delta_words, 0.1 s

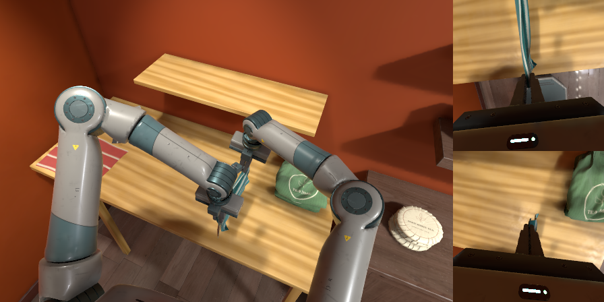R 75 791 639, -9 98 17, 91 15 -39, 3. L -12 800 444, -2 99 16, 91 8 -40, 10. Base. Camera 983, 1 74 67, 100 -2 0

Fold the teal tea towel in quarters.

R right 39 down 7 near 17 ccw 1 tipright 1 close 3 L right 37 down 6 near 18 tipaway 0 close 10 B500500500
